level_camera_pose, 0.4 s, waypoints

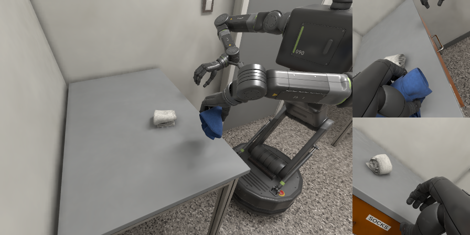R 134 443 849, -46 87 -21, -79 -50 -36, 34, tips 15 22 124, 21 71 126, 4 72 125, -12 72 122, -28 74 109. L 141 403 499, 0 100 0, 56 0 -83, 16, tips 15 -32 124, 21 -63 125, 4 -63 125, -12 -58 122, -27 -60 110. Base. Camera 707, 0 62 78, 100 0 0
R533611462454587479421450464034t500500500i500500500m500500500r500500500l500500500 L535601375500600500556500417016t500500500i500500500m500500500r500500500l500500500 B500500500

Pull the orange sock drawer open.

R533611462455587479421450464034 L535601375500600500556500417015t500499500l500499500 B489506500
